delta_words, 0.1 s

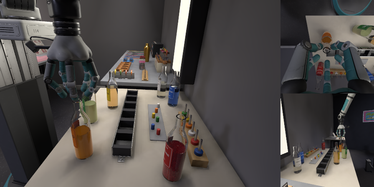R -177 166 393, 0 100 0, 82 0 57, 47, tips 0 -33 147, 30 -10 147, 18 25 147, -18 25 147, -30 -10 147. Base. Camera 401, 2 39 92, 100 -4 0

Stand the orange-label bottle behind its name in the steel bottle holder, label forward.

R right 2 down 23 near 1 close 9t500504500i495502500m497496500r503496500l505502500
